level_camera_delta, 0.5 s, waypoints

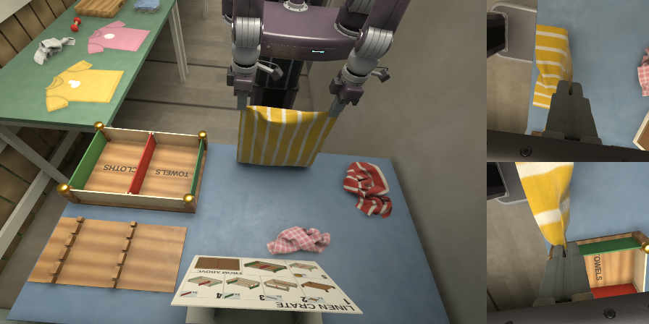R 26 485 537, 0 100 1, -6 1 -100, 3. L 317 484 523, 0 100 1, -6 1 -100, 2. Base. Camera 1644, 5 83 55, 100 -6 0

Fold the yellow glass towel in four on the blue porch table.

R498538458499500500503 L497538458499500500498 B500500500
